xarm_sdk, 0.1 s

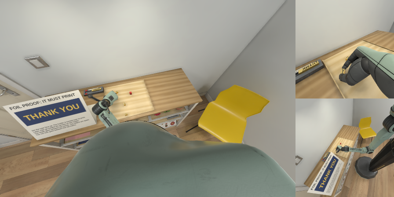R 646 132 54, 51 32 -80, 50 -86 -3, 7, tips 19 36 149, 21 70 150, 8 53 84, -13 48 74. Base. Camera 94 -24 791, 49 -18 -85, -35 -94 0
arm.set_servo_cartesian([646.0, 132.0, 54.3, -178.1, -37.0, 29.0])
arm.set_gripper_position(50)
arm.move_thumb(19.5, 35.6, 148.5)
arm.move_index(21.4, 70.3, 150.3)
arm.move_middle(8.4, 52.7, 84.0)
arm.move_ring(-13.3, 48.4, 74.4)
base.move(0.0, 0.0, 0.0)

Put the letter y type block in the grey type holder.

arm.set_servo_cartesian([666.6, 150.4, 71.2, -176.8, -36.8, 35.5])
arm.set_gripper_position(0)
arm.move_thumb(20.2, 42.0, 147.0)
arm.move_index(22.4, 63.9, 148.1)
arm.move_middle(8.4, 52.7, 80.0)
arm.move_ring(-13.3, 48.9, 71.5)
